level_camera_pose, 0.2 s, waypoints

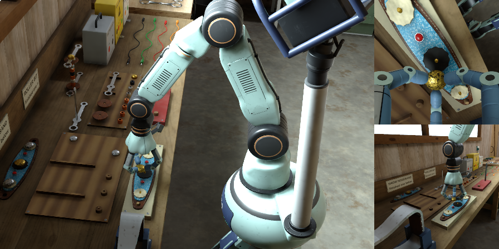R -69 1029 1167, 1 100 0, 38 0 -93, 27, tips 0 -23 133, 18 11 132, -18 10 132. Base. Camera 1090, 5 59 81, 100 -8 0
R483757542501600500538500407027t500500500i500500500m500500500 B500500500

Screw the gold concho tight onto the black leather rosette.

R483757542501600500537500407012t500505497i495494496m507497496
